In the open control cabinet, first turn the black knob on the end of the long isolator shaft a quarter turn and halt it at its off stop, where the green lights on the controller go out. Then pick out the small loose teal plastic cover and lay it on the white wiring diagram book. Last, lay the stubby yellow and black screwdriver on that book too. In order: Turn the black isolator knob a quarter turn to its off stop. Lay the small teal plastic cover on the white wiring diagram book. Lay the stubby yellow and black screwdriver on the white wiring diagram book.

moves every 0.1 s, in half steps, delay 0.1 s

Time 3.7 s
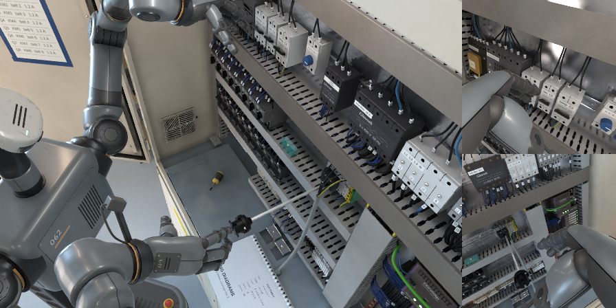C551 R480650332511566574596512475096t517487622i529606624m506607625r482607621e421683251 L501612436571568483477500403096t517513622i529394623m506393625r482393621e412632473

hold
Rm500498500
Rm500481499r501490501
Rm500456486r504458495
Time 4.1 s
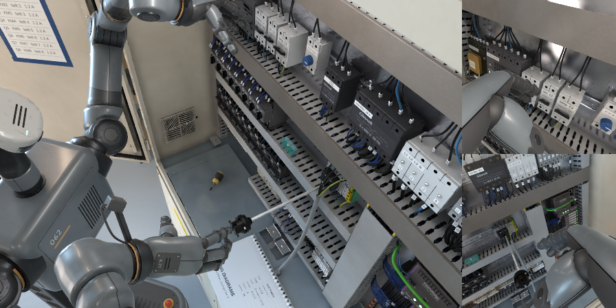C551 R480650332511566574596512475096t517487622i529606624m506606625r482607621e421683251 L501612436571568483477500403096t517513622i529394623m506393625r482393621e412632473

Ri500499500m500444464r505437468
Rm500457457r504447448
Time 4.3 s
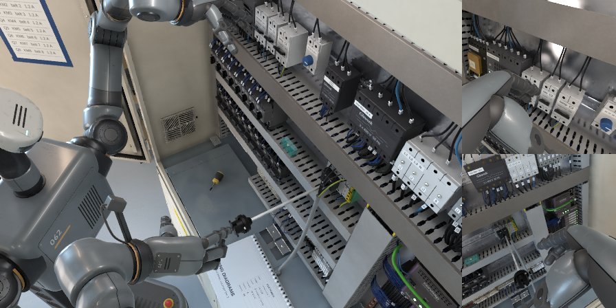C551 R480650332511566574596512475087t517487622i529606624m506575618r484580621e421683251 L501612436571568483477500403096t517513622i529394624m506393625r482393621e412632473

Rm500480468r501475453
hold
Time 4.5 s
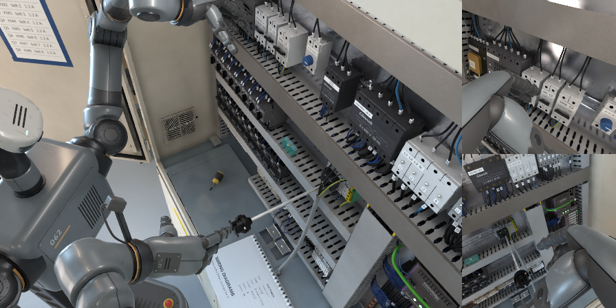C551 R480650332511566574596512475071t517487622i529605624m506545583r487540575e421683251 L501612436571568483477500403096t517513622i529394624m506393625r482393621e412632473

Rm500498493r500500492
Rt500503501i500498501m500500495r500500497
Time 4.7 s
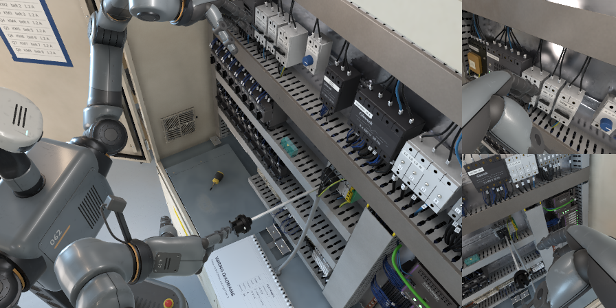C551 R480650332511566574596512475071t517487622i529605624m506544579r487540568e421683251 L501612436571568483477500403096t517513622i529394624m506393625r482393621e412632473

R500504500503504503500
R502510501510508509500t500501500i500497501
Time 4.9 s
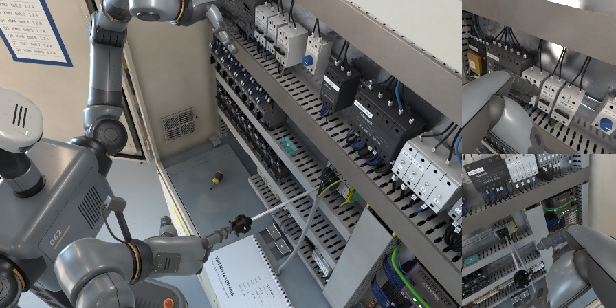C551 R480650332511565575596513475068t517489622i529604624m506544575r487540567e421683251 L501612436571568483477500403096t517513622i529394623m506393625r482393621e412632473

R502516501516514517500t500504501i500496501
R503524503523520522500t500506502i499492502
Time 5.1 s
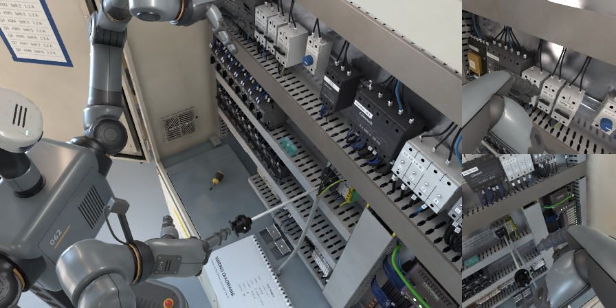C551 R480652332511562578594520471066t517490623i529601625m506544575r487540567e421684251 L501612436571568483477500403096t517513622i529394624m506393625r482393621e412632473

R503530503526524527500t500521504i498478502m500500497r500500498
R503536503529528530500t500505501i500496500m500499500r500501500
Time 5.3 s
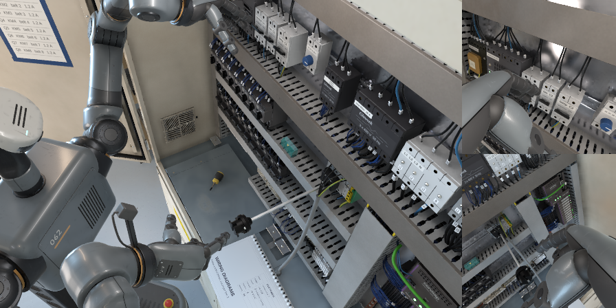C551 R481655332513555583588532465056t517496625i528593627m506544574r487540566e420686250 L501612436571568483477500403096t517513622i529394624m506393625r482393621e412632473

R503538505533530533500t500513502i499492501m500500499r500500499
R505540505533530533500t500491498i501509498m500500502r500500501
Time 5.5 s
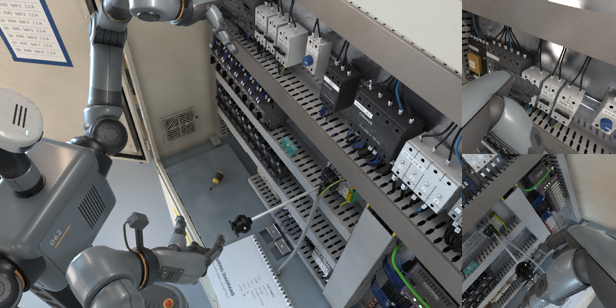C551 R481658333515549586581543461048t517502625i527589626m506543574r487541566e419688250 L501612436571568483477500403096t517513622i529394623m506393625r482393621e412632473

R505542505533530533500t500497498i500502499
R503542505533530531500t500499497m500500501e490540506
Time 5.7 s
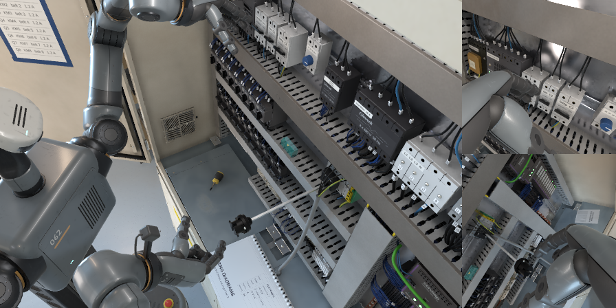C551 R482662334520540590570558459050t517501626i528591626m506544574r487540566e418691250 L501612436571568483477500403096t517513622i529394624m506393625r482393621e412632473

R503542505533530531500t500506498i500498499
R503542505533530531500t500502499i500497499
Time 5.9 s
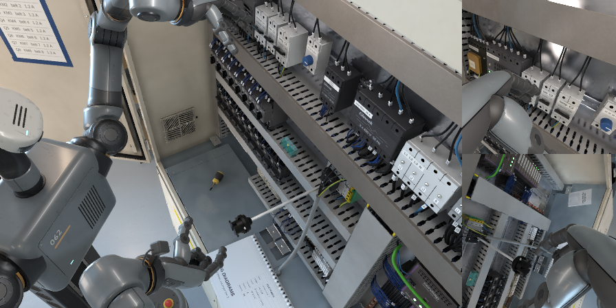C551 R482668334528529592555574460049t517503624i528592625m506544575r487540566e417697251 L501612436571568483477500403096t517513622i529394624m506393625r482393621e412632472

R502542507533530531500t500505500i499492500
R502544507533530531500t500505500i500495500
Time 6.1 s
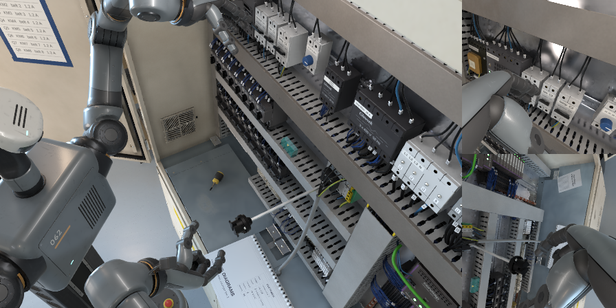C551 R483672335535521591541584465046t517504623i527589625m506544575r487540567e415701252 L501612436571568483477500403096t517513622i529394623m506393625r482393621e412632472

R504544507533530531500i500496500
R504542509535530532500t501517500i499484499m500500498r500500498
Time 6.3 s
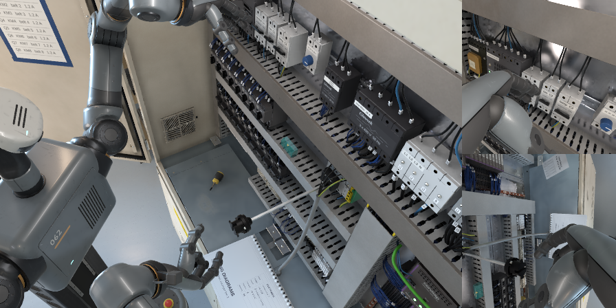C551 R483675336541516590531590470041t517507623i527585625m506544575r487540567e414703252 L501612436571568483477500403096t517513622i529394623m506393625r482393621e412632472

R504542509535530532500t500501500i500498500m500501500r500500501
R504540509533530531500t500512499i499488499m500500499r500500499
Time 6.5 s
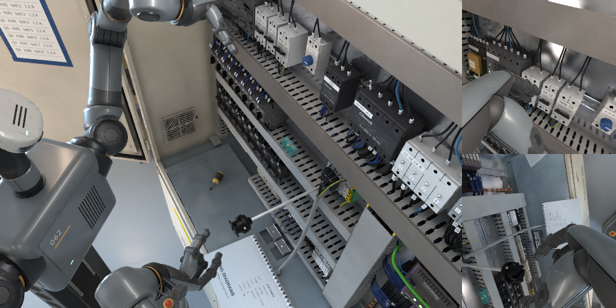C551 R484681337552508585513598483028t518516624i526576625m506544574r487540566e411710254 L501612436571568483477500403096t517513622i529394624m506393625r482393621e412632472

R505536512530526528500t499494500i500507500m500500501r500500501e491536518
R505530512525524523500e494532521
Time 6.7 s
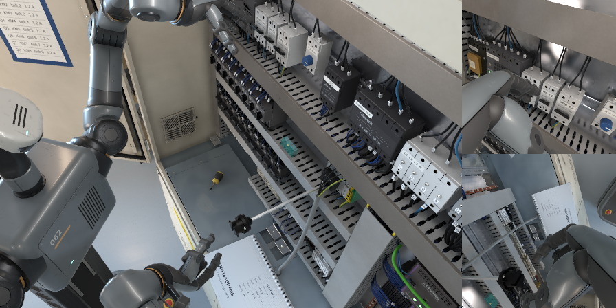C551 R485685338560505580501600493026t517517623i526575625m506544574r487540566e410713256 L501612436571568483477500403096t517513622i529394624m506393625r482393621e412632472

R505522512520518518500e497522518
R506514510513512514500t500496500
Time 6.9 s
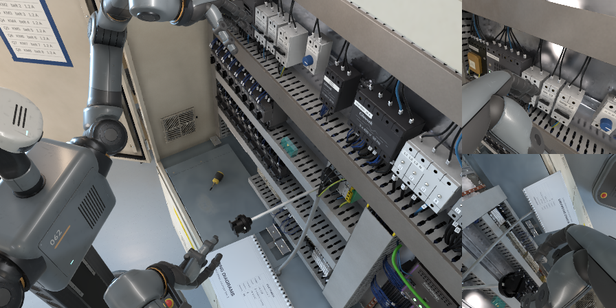C551 R486687339565503576494600501036t517511624i527583625m506544575r487540566e409716258 L501612436571568483477500403096t517513622i529394623m506393625r482393621e412632473

R505506505508508508500
R502502501
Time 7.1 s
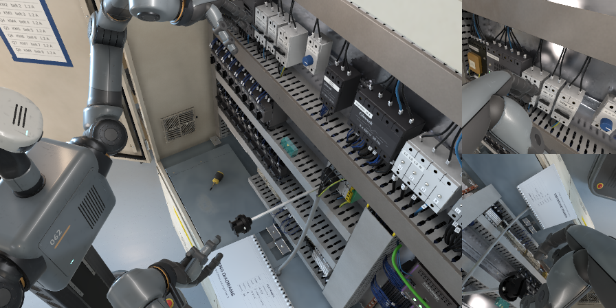C551 R487688340568503573490599505037t517510624i527583625m506544575r487540567e410717259 L501612436571568483477500403096t517513622i529394623m506393625r482393621e412632473

hold
hold
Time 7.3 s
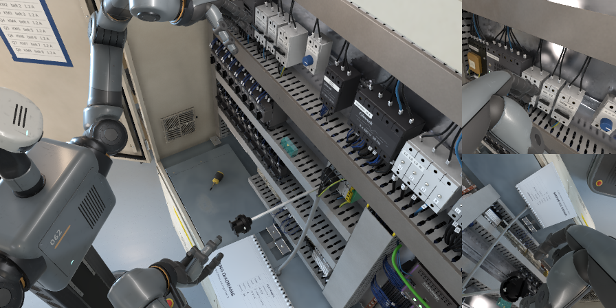C551 R487688340568503573490599505038t517509624i527583625m506544575r487540567e410717259 L501612436571568483477500403096t517513622i529394623m506393625r482393621e412632473

R499500502t500501500i500499500
R505500514t500504500i500496500
R513500530t501516499i499485499m500500498r500500498
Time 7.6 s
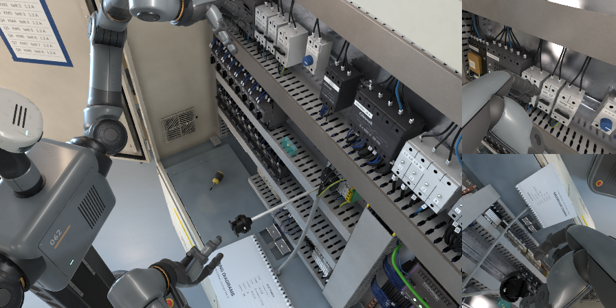C551 R487689340568503573490599505037t517510624i527583625m506544575r487540567e411717259 L501612436571568483477500403096t517513622i529394624m506393625r482393621e412632473

R524502543t500504500i500496500m500500501r500500501
R533502548t500502500i500498500m500500501r500500501
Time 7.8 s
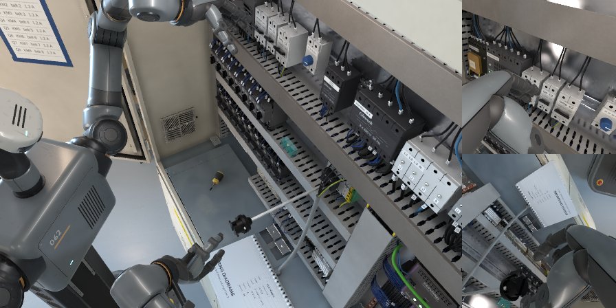C551 R488689344568503573490599505025t517518623i526575624m506544574r487540566e415716261 L501612436571568483477500403096t517513622i529394623m506393625r482393621e412632473

R535502542m500500501r500500501
R528500534
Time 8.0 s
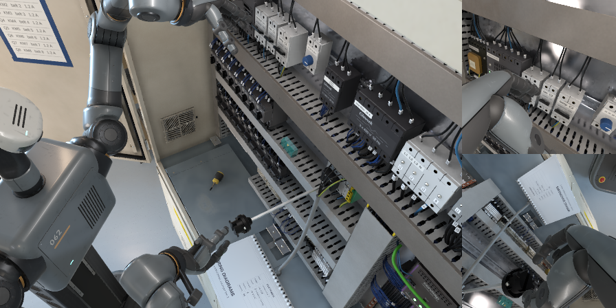C551 R492689349568503573490599505027t517517624i526576625m506544575r487540567e419715264 L501612436571568483477500403096t517513622i529394624m506393625r482393621e412632473

R522500526
R514500518t500503500i500498500
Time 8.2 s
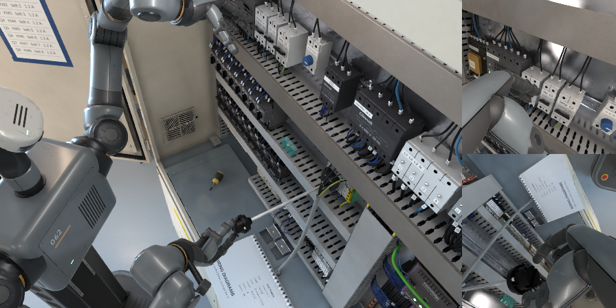C551 R495689353568503573490599505027t517516624i526576625m506544575r487540567e422714266 L501612436571568483477500403096t517513622i529394624m506393625r482393621e412632473

R508500508t500508500i499492500
Rt500513500i499489500
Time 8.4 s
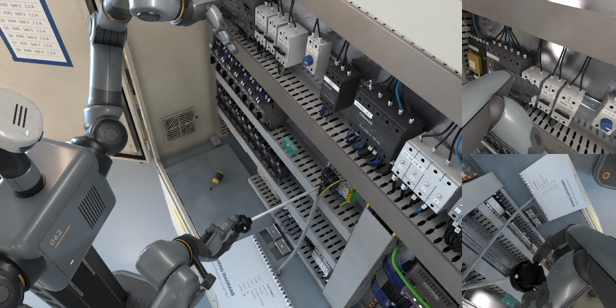C551 R497689354568503573490599505027t517516624i526576625m506544575r487540567e423713266 L501612436571568483477500403096t517513622i529394623m506393625r482393621e412632473

Rt500512500i499489500
Rt500511500i500501500
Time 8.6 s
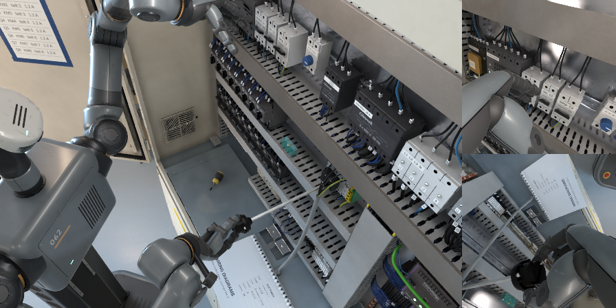C551 R497689354568503573490599505016t517525624i526570625m506544575r487540567e423713267 L501612436571568483477500403096t517513622i529394624m506393625r482393621e412632473

Rt501509497i499487496m500500499r500500499
Rt503526489i497469487m500500497r500500497
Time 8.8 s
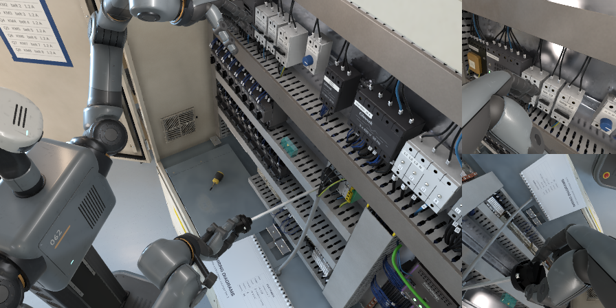C551 R497689354568503573490599505013t516528624i526571626m506544575r487540567e423713267 L501612436571568483477500403096t517513622i529394624m506393625r482393621e412632473

Rt506540479i496455475
Rt506541478i496456475m500500497r500500497
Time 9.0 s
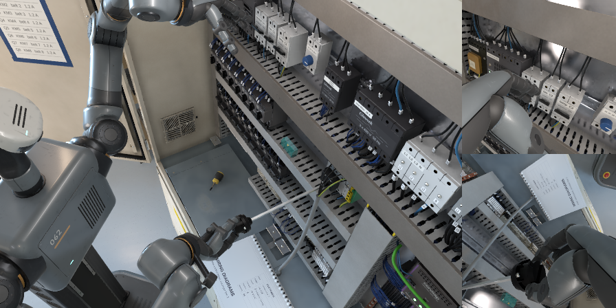C551 R497689354568503573490599505011t516528623i525569625m506544573r487540565e423713267 L501612436571568483477500403096t517513622i529394623m506393625r482393621e412632473

R499498498495500497500t507543478i496455474m500500497r500500497
R499498498489500493500t508542478m500500497r500500497
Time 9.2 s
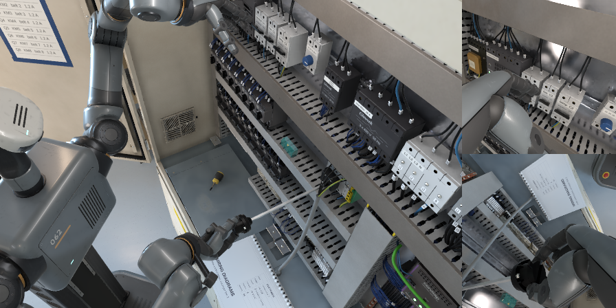C551 R497689354568504573490599505010t515529623i525568624m506544572r487540564e423713267 L501612436571568483477500403096t517513622i529394624m506393625r482393621e412632473

R499498498482500489500m500500497r500500497
R498498499475500485500m500500497r500500497e512480495
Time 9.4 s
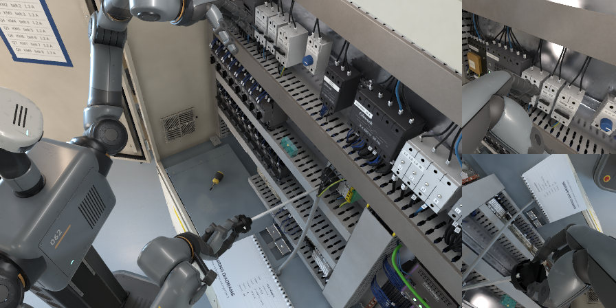C551 R497689354568505573491600501010t515530623i526569624m506544570r487540562e424712266 L501612436571568483477500403096t517513622i529394624m506393625r482393621e412632473

R498498499468500481500
R498498499462500478500m500500497r500501497
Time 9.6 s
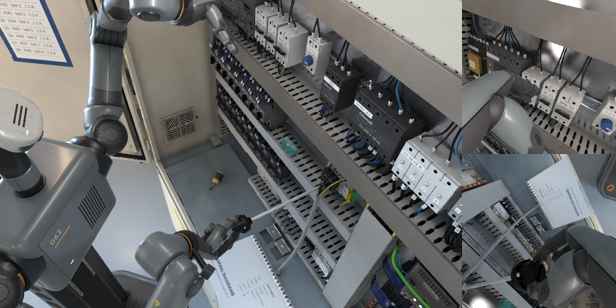C551 R497689355568509572497599490010t516530623i526569624m506544568r487540560e426708266 L501612436571568483477500403096t517513622i529394623m506393625r482393621e412632473

R498498499455500474500
R498496499449500472500t507540478i496453473m500500497
